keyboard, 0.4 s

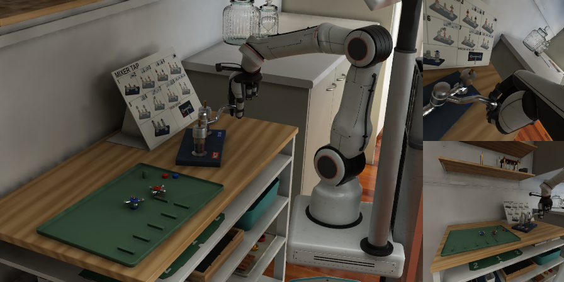R 103 733 1943, 0 100 0, -14 0 99, 2, tips 20 57 175, 36 88 179, 8 73 176, -14 61 79, -31 59 72. Base. Camera 857, 1 40 92, 100 -1 0

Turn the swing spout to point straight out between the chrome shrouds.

> d1 f1 s3 e1 x2 thumb 1 0 0 index -1 -1 -1
